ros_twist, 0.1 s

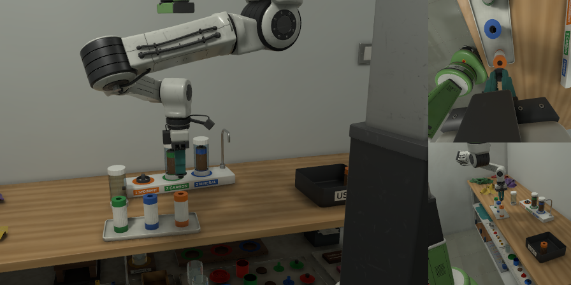R 582 129 185, 0 0 -100, 94 -33 0, 14. Base. Camera -515 594 613, 85 -45 -28, -47 -88 -2

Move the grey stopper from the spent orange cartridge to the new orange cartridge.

twist: {linear: {x: 0.002, y: 0.001, z: -0.053}, angular: {x: 0.00, y: 0.00, z: 0.00}}
gripper: {position: 0.000}
cmd_vel: {linear: {x: 0.000, y: 0.000}, angular: {z: 0.00}}
